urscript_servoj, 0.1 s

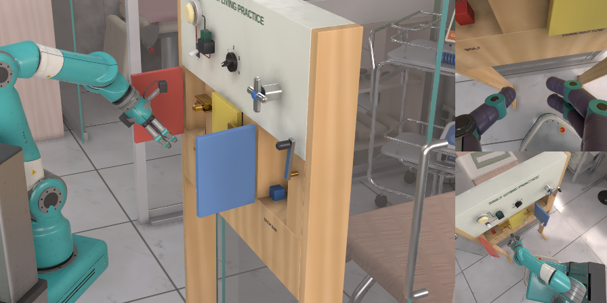R joints 23 -20 132 -41 41 128, 323 -185 1065, 41 -49 -76, -78 -63 -1, 28, tips 0 -21 122, 10 20 123, -10 21 123. Torso joints 504. Camera -1133 -884 1766, 85 32 -42, 35 -94 0
servoj([0.4053, -0.3525, 2.3091, -0.7181, 0.7083, 2.2283])
rq_move(188)
set_thumb([0.000, -0.021, 0.122])
set_index([0.010, 0.020, 0.123])
set_middle([-0.010, 0.021, 0.123])
set_torso([0.504])

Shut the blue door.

servoj([0.6399, -0.4075, 2.3124, -0.5253, 0.6811, 1.9250])
rq_move(187)
set_thumb([0.000, -0.022, 0.122])
set_index([0.010, 0.021, 0.123])
set_middle([-0.010, 0.020, 0.123])
